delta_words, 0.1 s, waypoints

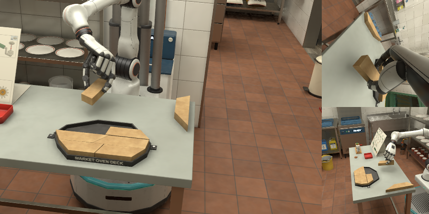R -207 635 1374, -13 86 -49, 96 -2 -28, 30, tips 22 32 176, 22 102 178, 9 64 89, -15 61 79, -31 59 72. Base. Camera 730, 3 46 89, 100 -7 0

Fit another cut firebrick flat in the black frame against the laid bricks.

R up 5 near 35 tipnear 1 cw 16 tipright 1 close 16t501527493i502474494m500500500r500500500l501500500 B500500500
